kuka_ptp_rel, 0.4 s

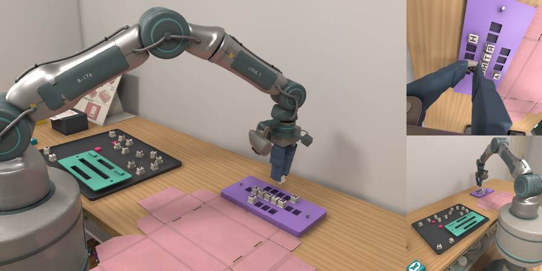R joints 19 56 66 0 59 -114, 688 -227 849, -2 1 -100, -100 -9 2, 16. Torso joints 145. Base. Camera -66 -869 1371, 55 74 -38, 81 -59 2

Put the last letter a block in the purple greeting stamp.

PTP_REL {A1 1.56, A2 4.13, A3 -5.08, A4 -0.06, A5 0.82, A6 -4.00}
GRIP(0.2)
